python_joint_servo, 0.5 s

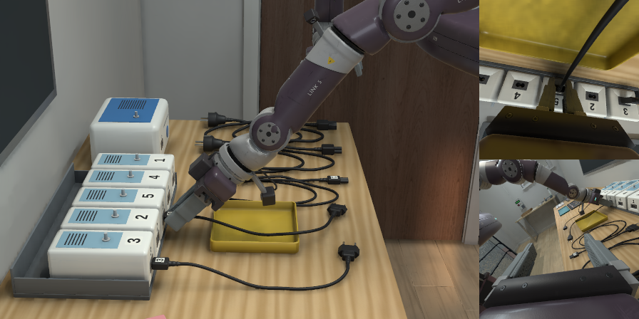R joints 71 47 52 82 -134 -81 -161, 253 -273 179, 44 89 -14, 82 -46 -33, 94. L joints -22 81 20 42 -16 -7 14, 661 -63 38, 64 -29 -71, 42 91 0, 19. Torso joints 807. Camera 1000 988 622, -36 -84 -40, -92 39 1
right.servo_j([1.242, 0.814, 0.911, 1.433, -2.347, -1.421, -2.817])
right.gripper.move(0.094)
left.servo_j([-0.385, 1.412, 0.351, 0.728, -0.272, -0.126, 0.238])
left.gripper.move(0.019)
torso.move(0.807)

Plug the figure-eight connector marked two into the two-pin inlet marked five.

right.servo_j([1.238, 0.816, 0.909, 1.430, -2.343, -1.423, -2.813])
left.servo_j([-0.386, 1.470, 0.284, 0.700, -0.317, -0.107, 0.284])
left.gripper.move(0.000)
